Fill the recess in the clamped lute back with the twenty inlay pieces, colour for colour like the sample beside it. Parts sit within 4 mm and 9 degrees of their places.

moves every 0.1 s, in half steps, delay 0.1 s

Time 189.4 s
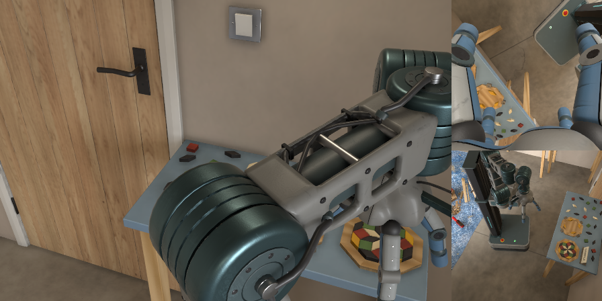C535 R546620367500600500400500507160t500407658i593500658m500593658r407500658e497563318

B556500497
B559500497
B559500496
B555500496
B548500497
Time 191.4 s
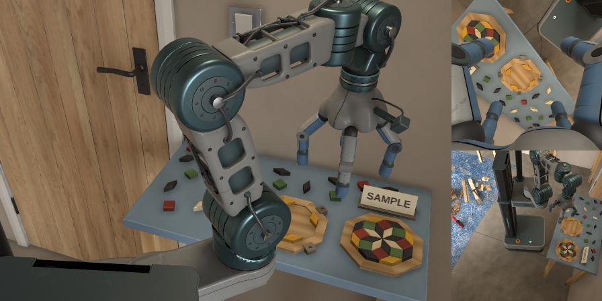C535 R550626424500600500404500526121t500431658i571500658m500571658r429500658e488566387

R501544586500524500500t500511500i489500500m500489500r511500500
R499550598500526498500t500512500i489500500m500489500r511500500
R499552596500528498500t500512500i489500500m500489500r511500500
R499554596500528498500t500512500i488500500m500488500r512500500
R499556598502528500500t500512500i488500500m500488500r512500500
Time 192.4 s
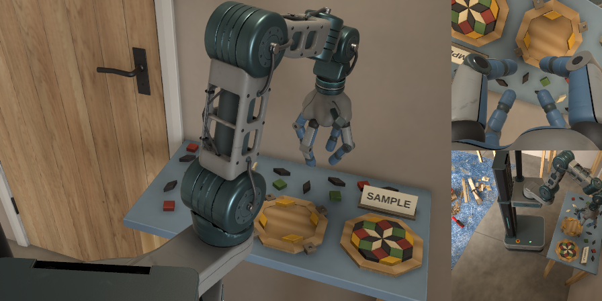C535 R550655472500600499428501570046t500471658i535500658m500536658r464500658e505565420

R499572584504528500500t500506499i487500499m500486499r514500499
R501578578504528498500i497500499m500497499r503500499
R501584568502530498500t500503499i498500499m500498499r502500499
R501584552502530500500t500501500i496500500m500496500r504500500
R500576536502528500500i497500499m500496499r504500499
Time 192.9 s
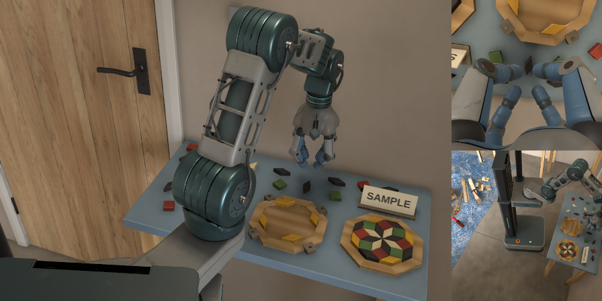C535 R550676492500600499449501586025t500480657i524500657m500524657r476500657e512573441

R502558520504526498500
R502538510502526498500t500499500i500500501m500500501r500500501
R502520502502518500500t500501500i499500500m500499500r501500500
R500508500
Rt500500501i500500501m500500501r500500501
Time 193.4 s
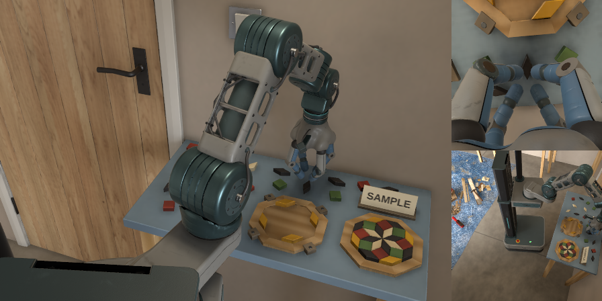C535 R550687496500600500468500595021t500481657i521500657m500521657r479500657e516580449

Rt500501500i498500500m500498500r502500500
Rt500500501i499500501m500499501r501500501
R500516500m500499500r501500500
R500538502500498500500t500499500i499500500
R500544502
R500534502500498500500t500503500i497500500m500498500r502500500
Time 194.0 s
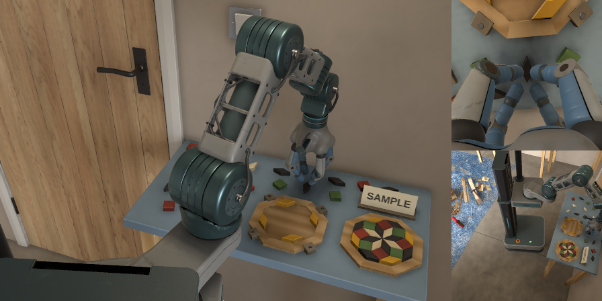C535 R550691496500600500467500594020t500481658i520500658m500520657r480500657e517581450

R500518500t500505500i495500500m500495500r505500500
R500508500t500505500i495500500
Rt500506500i495500500m500495500r505500500
Rt500501500i501500500m500499500r505500500
Rt500500499i501500500r505500500
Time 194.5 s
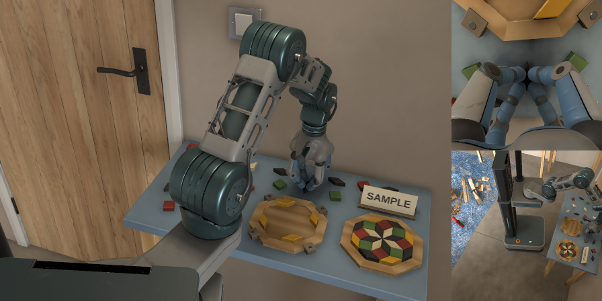C535 R550696497500600500466500594011t500485658i516500658m500516658r485500658e518584452

Rt500506497i493500496m500494497r505500497
Rt500508497i489500495m500491496r506500496
R498490498
R498476498t500506497i491500496m500492496r506500496
R498462484500504500500t500507497i490500496m500491496r508500496
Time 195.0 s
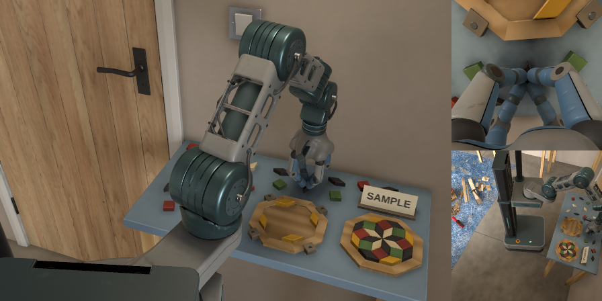C535 R550694497500600500466500594006t500488657i514500657m500513657r488500657e518583452

R496456464500510500500t500507496i489500495m500490495r509500495
R495466440500514500500t500508496i487500494m500489494r510500495
R493480424500514500500t500509495i486500493m500487493r511500494
R491492416500514500500t500510495i485500492r512500493
R489498416498514500500t500511494i484500491m500485492r514500492
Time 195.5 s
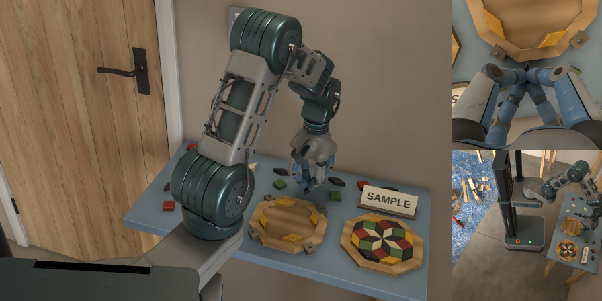C535 R548686483500600501476499597006t500488657i514500657m500513657r488500656e514574442

R489500416498516500500i483500490m500484491r515500491
R491500414498516500500t500512493i482500489m500483490r516500490
R491500416498514502500t500513493i481500489m500482489r517500490
R491500424500514502500i480500488r518500489
R493502442500514500500m500481488
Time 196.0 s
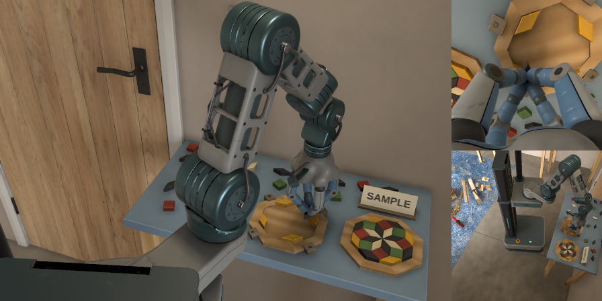C535 R546686460500600500489500599006t500488657i514500657m500513657r488500656e510568428

R496506462498514500500t500514492
R498506482498510500500i479500487m500480488
hold
R500500498
hold
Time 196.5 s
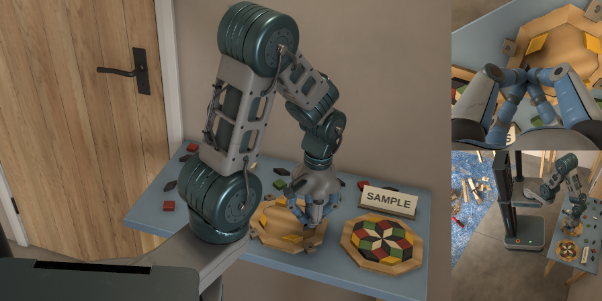C535 R545687453500600500498500600006t500488657i514500657m500513657r488500656e509566424

Ri480500488m500481489
R500506500t500512494i482500490m500483491r515500491
R502516500t500511494i484500491m500485491r514500492
R502524500t500510495i485500492m500486492r513500493
R502524500i486500492m500487492r512500493
R500518500t500509495m500487493
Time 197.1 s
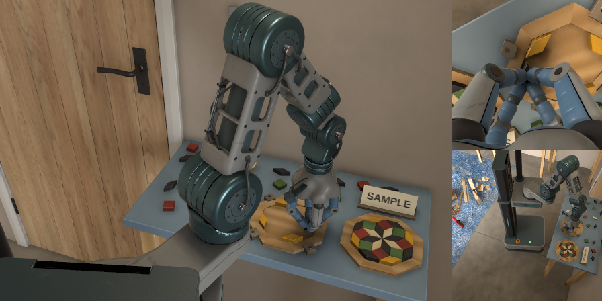C535 R545691453500600500498500600006t500488657i514500657m500513657r488500656e511567425

R498512500i487500493r511500494
R500508498m500488494
R502504498t500509496
R504502498t500507496i489500494m500491494r508500495
Rt500501498i496500497m500497497r502500498
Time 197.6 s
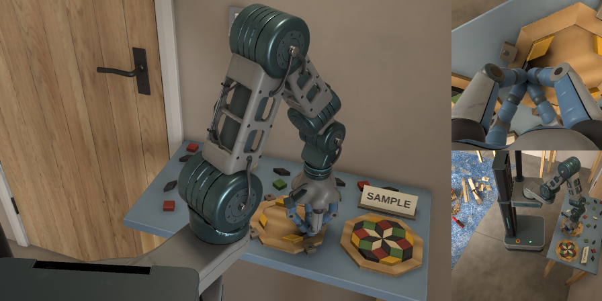C535 R545694453500600500498500600006t500488657i514500657m500513657r488500656e514568427

Rt500496500i502500500m500503500r496500501
Rt500495501i504500500m500505501r494500501
Rt500495501i505500501
Ri503500501
Rt500499500i501500500
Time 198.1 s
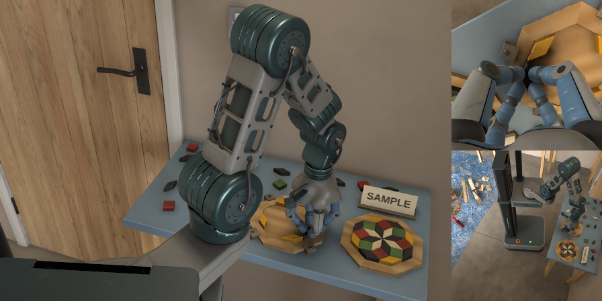C535 R546694453500600500498500600016t500482657i517500657m500517657r483500657e514569427

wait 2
R500484500
R496470502t500498500i502500500m500502500r498500500
R476464510
R454468523500498502500t500499500
R430482537
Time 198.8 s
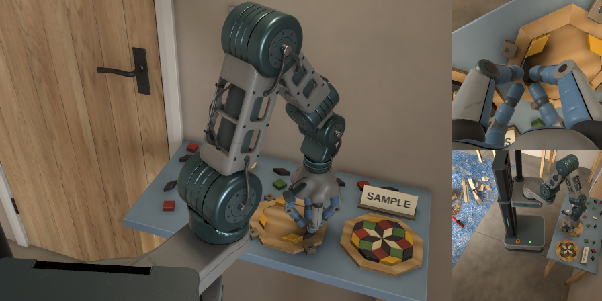C535 R544688453500600500498500600019t500481657i519500657m500519657r481500657e509567425

R413494547
R403500551498498500500
R403500551
R405500551
R405500549
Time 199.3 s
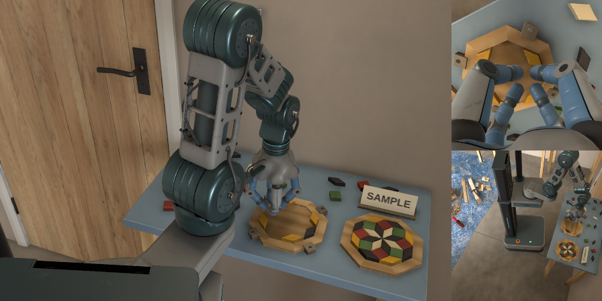C535 R521686466500600500496501600020t500481657i519500657m500520657r480500657e494565429

R405500549
R405500551
R405500551502498500500
R405500551
R405500551500498502500
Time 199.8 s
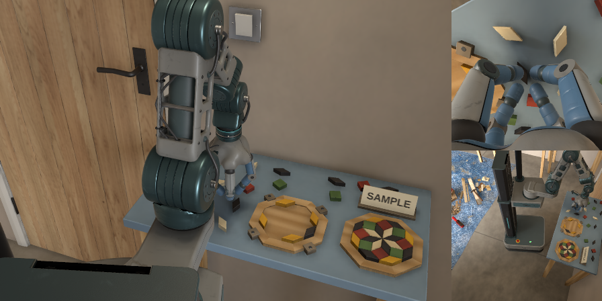C535 R495686479500600500496500600020t500481657i519500657m500520657r480500657e481565436

R405500551500498502500
R405500551
R407500549
R417500543500498500500
R432500535
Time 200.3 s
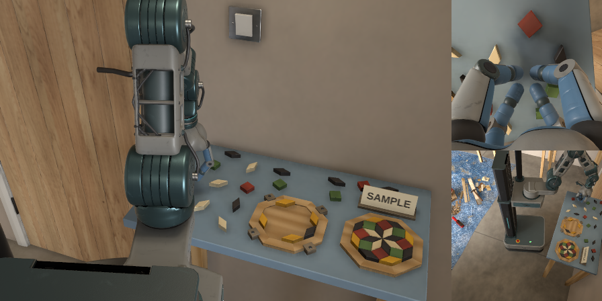C535 R470686493500600500495500600020t500481657i519500657m500520657r480500657e468568445

R454502525
R472506516502498502500
R488506506
R496502502
hold
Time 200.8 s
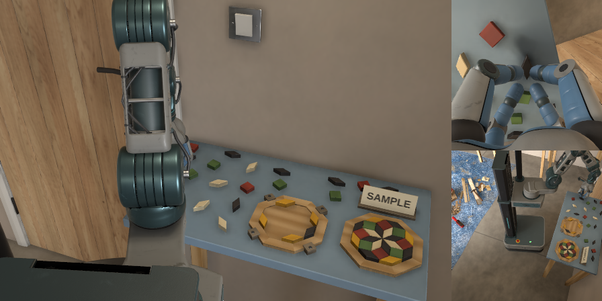C535 R458687499500600500493500600020t500481657i519500657m500520657r480500657e461570449

hold
R502522500
R504542502500502500500
R504544502
R502530500t500505500i495500500m500495500r504500500
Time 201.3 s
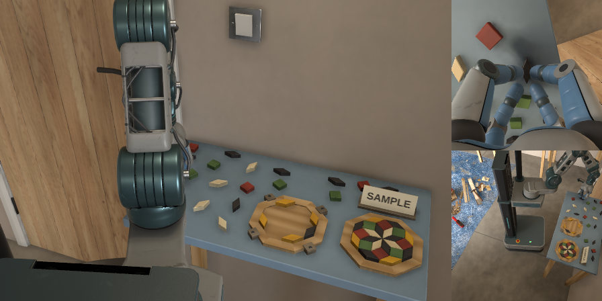C535 R458692499500600500494500600020t500481657i519500657m500520657r480500657e461571453

R500514498
Rt500505500i495500500m500495500r505500500
R500502500t500505500i495500500m500495500r505500500
Rt500500499i501500500m500495500r505500500
Rt500499500i501500500m500500499r505500500
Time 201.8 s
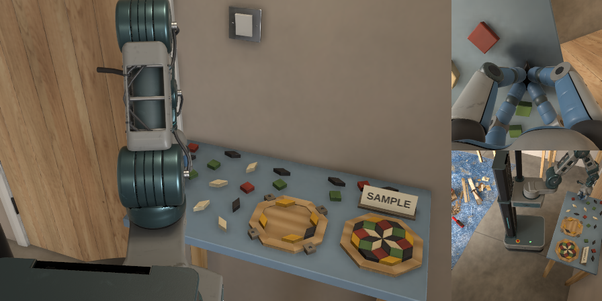C535 R459696499500600500494500600010t500486658i515500658m500515658r485500657e461573456

Rt500506497i492500496m500492496r506500496
R500500498i490500496r506500496
R500486498t500506498m500492496r506500496
R502472498t500507497i490500495m500491495r507500496
R520460492i489500494m500490494r508500495
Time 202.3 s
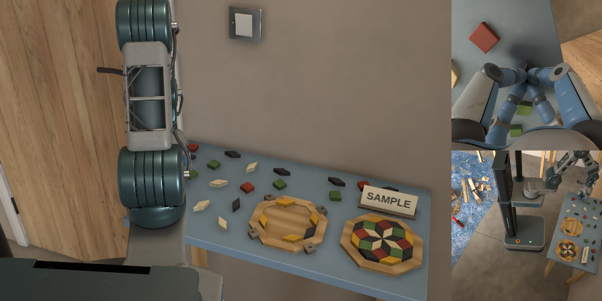C535 R459695499500600500494500600006t500487657i513500657m500512657r488500657e461573455

R542458483t500508496i488500494m500489494r510500495
R568470475500502500500t500509495i487500493m500488493r511500494
R584484469t500510495i486500492m500487493r512500493
R592494465i484500491m500485492r513500492
R594498465t500511494i483500491m500484491r514500492
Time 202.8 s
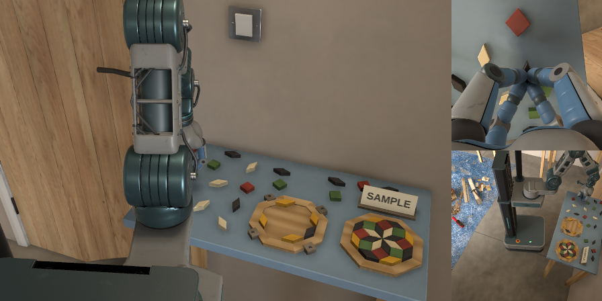C535 R472686494500600500495500600006t500487657i513500657m500512657r488500657e469568445

R594500465t500512494i482500490m500483491r515500491
R592500465500502498500t500513493i481500489m500482489r517500490
R592500463i480500488m500481488r518500489
R592500463498502500500t500514492i479500487m500480488
R594500465498502500500
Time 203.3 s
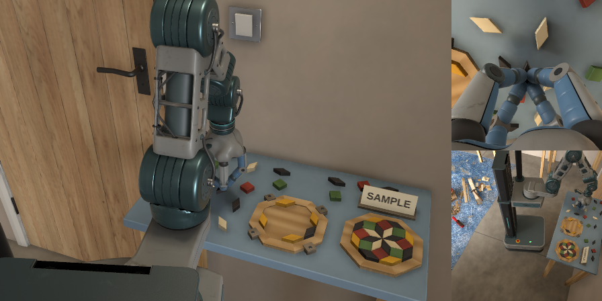C535 R497686484500600501496499600006t500487657i513500657m500512657r488500656e482566439

R592500465
R582500467500502498500
R570500473
R550504481500502500500
R530506488
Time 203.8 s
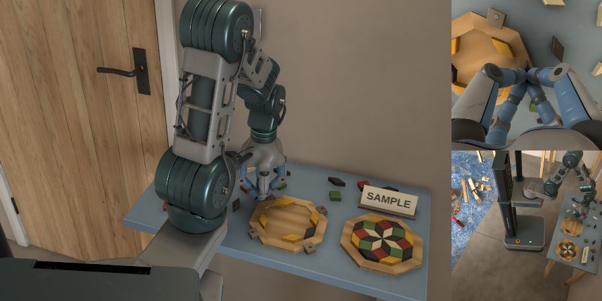C535 R519686475500600500497500600006t500487657i513500657m500512657r488500656e494566435

R514506494
hold
hold
hold
hold
R498510502t500513493i480500489m500481489
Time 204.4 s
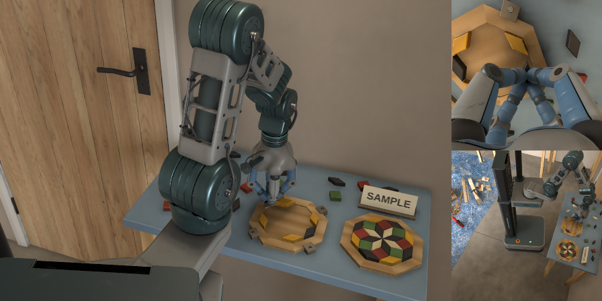C535 R523687474500600500498500600006t500487657i513500657m500512657r488500656e497567435

R498520500t500512494i482500490m500483490r515500491
R500524500t500511494i484500491m500485491r514500492
R500522500t500510495i485500491m500486492r513500493
R500518500i485500492r512500493
R500512500t500509495i486500492m500487493
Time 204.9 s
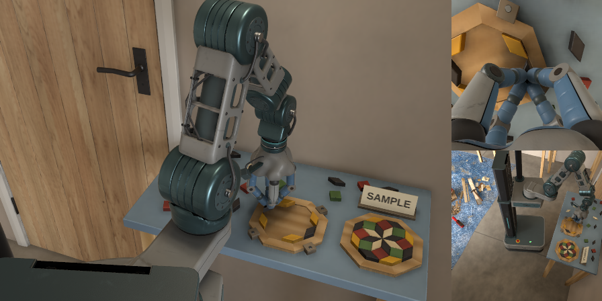C535 R523692474500600500498500600006t500487657i513500658m500512657r488500657e499569438

R498506502r511500493
R496502502i487500493m500488494r511500494
Rt500506497i491500495m500492495r507500496
Rt500500499i498500498m500499498r500500499
Rt500496500i504500500m500505500r495500501
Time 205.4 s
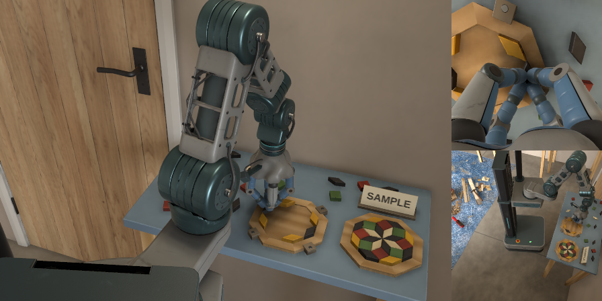C535 R523693474500600500498500600006t500487657i513500658m500512657r488500656e500569440

Rt500495500m500505501r494500501
Rt500496501i505500501
Ri502500501
Ri501500500
hold
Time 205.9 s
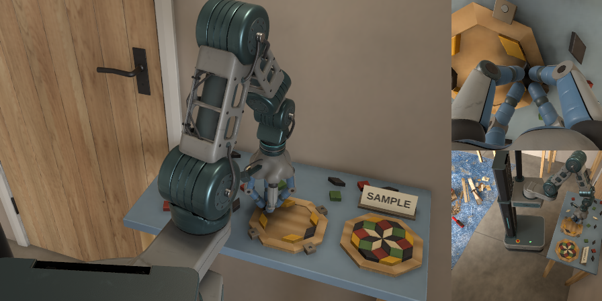C535 R523693474500600500498500600016t500482658i518500658m500517657r482500657e500569440

hold
R500486500
R498472504t500498500i502500500m500502500r498500500
R482464518500506500500
R462468536500512500500m500502500
R443480559500516500500
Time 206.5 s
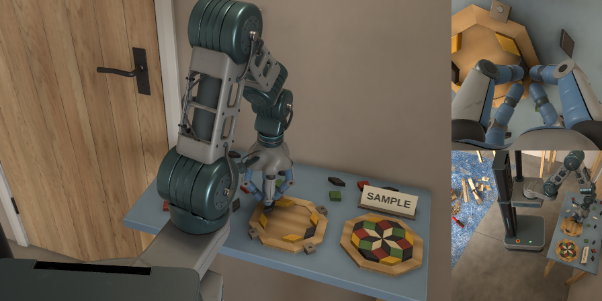C535 R520688477500600500501500600019t500480658i519500658m500519657r481500657e497568437

R427494573500516500500
R421500581500516500500
R421500581500516500500
R421500581500516500500
R421500581500516500500
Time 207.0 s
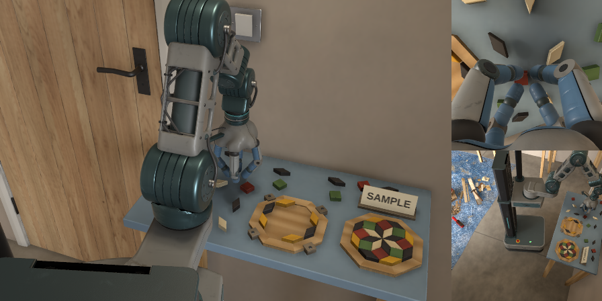C535 R501686497500600500516500599020t500480658i520500658m500519658r480500657e486570447

R421500581502516500500
R421500581502516500500
R421500581502516502500
R423500579502516502500
R433500569502514500500
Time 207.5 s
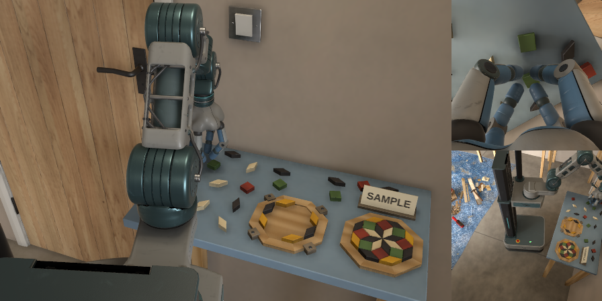C535 R480686519500600499531501595020t500480658i520500658m500519658r480500657e474577460

R445500557500514500500
R462504538500516500500
R478508522502516500500
R492506510
hold
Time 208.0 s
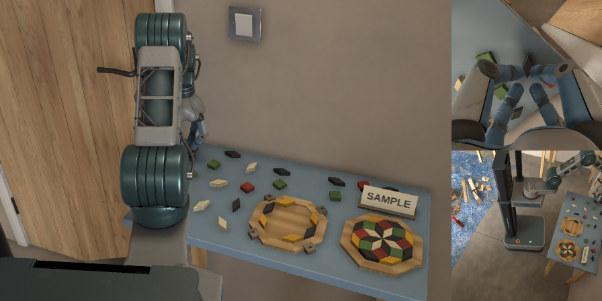C535 R468687530500600499544500590020t500480658i520500658m500519658r480500657e466584469

hold
hold
hold
R500522500500504500500
R500542498500508500500
R500542498
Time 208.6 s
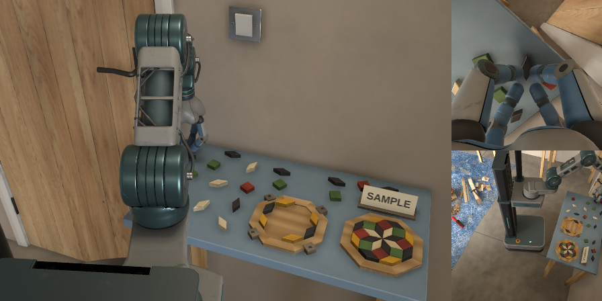C535 R468690530500600500546500589020t500480658i520500658m500519658r480500657e466585470

R500530500t500506500i495500500m500495500r505500500
R500516500
R500506500t500506500i495500500m500495500r505500500
Rt500501500m500495500r505500500
Ri500500499m500499499r505500500
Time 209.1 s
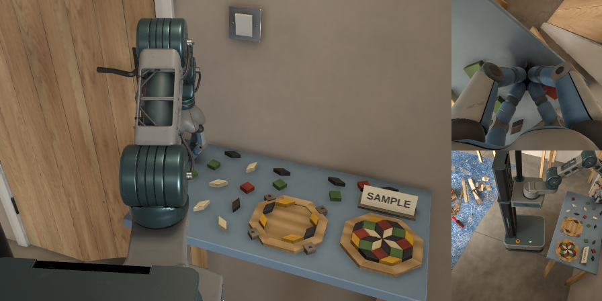C535 R468696530500600500547500588011t500486658i516500658m500515658r485500657e466588472

R500502500m500500499r505500500
Rt500505498i493500497m500494497r504500498
R500500500t500507497i490500496m500490496r507500496
R500486500
R502472498500502500500t500506497i491500496m500491496r507500495
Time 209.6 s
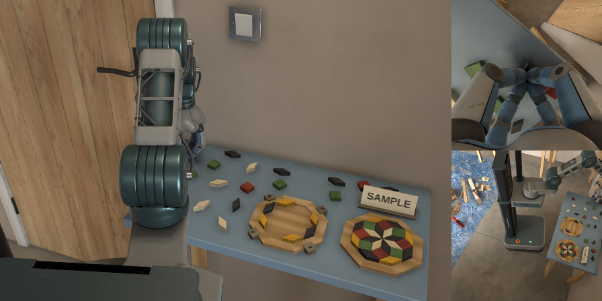C535 R468695530500600500547500588006t500488657i514500657m500513657r488500657e466588472

R518458488500512500500i490500495m500490495r508500495
R536458474500522500500t500507496i489500494m500489494r510500494
R559470457500528500500t500508496i487500494m500488494r511500494
R575484445500530500500t500509496i486500493m500486493r512500494
R583494439498528500500t500510495i485500492m500485492r513500492
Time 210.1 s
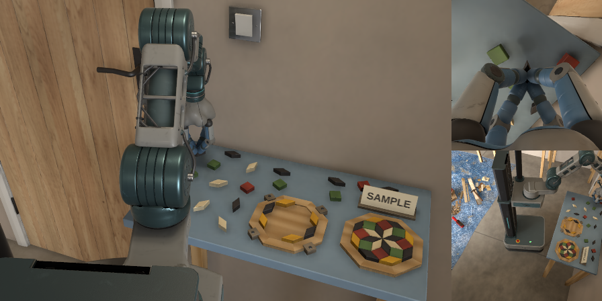C535 R478687523500600500561499579006t500488657i514500657m500513657r488500657e470581465

R585498439498528500500i484500491m500484491r514500492
R585500439500528500500t500511494i483500490m500483490r515500491
R585500439500528500500t500512493i482500489m500482489r517500490
R585500439498530500500t500513493i480500488m500481488r518500489
R583500439498530500500t500513492m500479487r519500488
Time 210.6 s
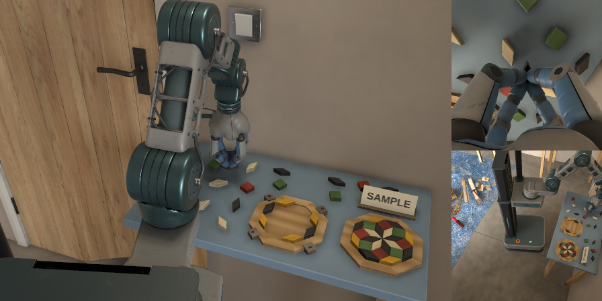C535 R501686507500600501580500560006t500488657i513500657m500513657r488500657e481574456

R581500441500528500500
R583498439500528500500
R585498439498528500500
R585500439498528500500
R585500439500528500500
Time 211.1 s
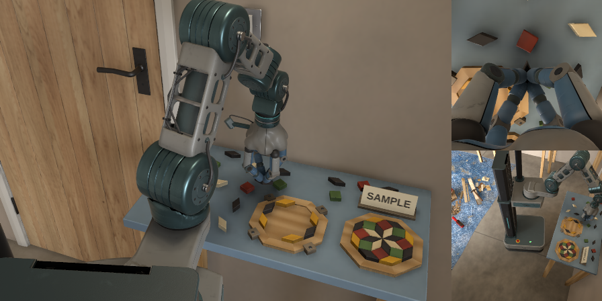C535 R523686490500600500593500537006t500488657i513500657m500513657r488500657e492572447

R583500439500528498500
R573500445498528498500
R559502455498528500500
R544504469500528500500
R528506482500524500500
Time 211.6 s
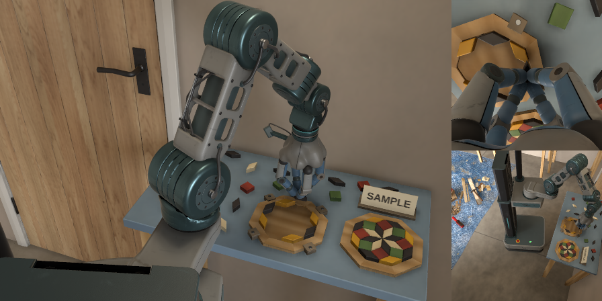C535 R542686476500600500599500511006t500488657i513500657m500513657r488500657e503571441

R510504492500514500500
R502502498
hold
hold
R498510500t500512494i481500489m500482489r517500490
R498522500500498498500t500511494i483500490m500483490r515500491
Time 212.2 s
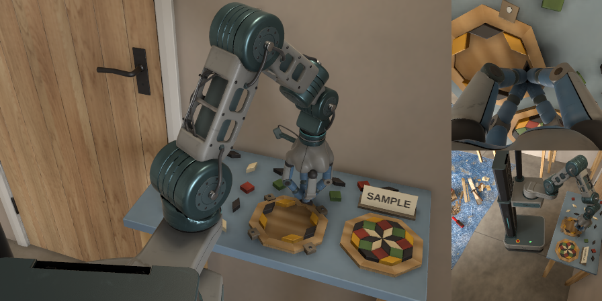C535 R545687474500600500600500502006t500488657i513500657m500513657r488500657e506572440

R498526500t500510495i484500491m500485491r514500492
R498522500t500509495i485500492m500485492r513500493
R500516500i486500492m500486492r512500493
R500512502t500509496i487500493m500487493
R502506502t500508496
